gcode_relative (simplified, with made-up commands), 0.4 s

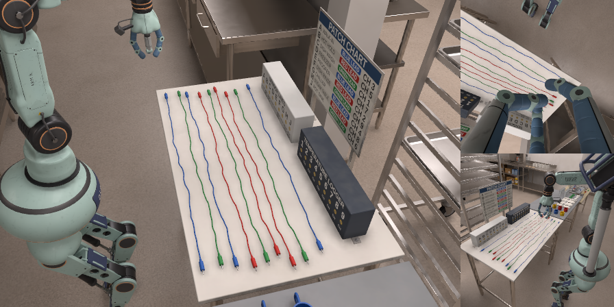R 315 142 371, 0 0 -100, 0 100 0, 20, tips 0 9 130, 20 11 148, -20 11 148. Base. Camera 258 -1053 1037, 19 70 -68, 97 -26 0

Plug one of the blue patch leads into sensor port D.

G91 G1 X0.0 Y0.0 Z0.0 A0.0 B0.0 C0.0 S28.0
M100 (thumb) 0.0 11.4 -17.6
M100 (base) 6.3 0.0 0.0
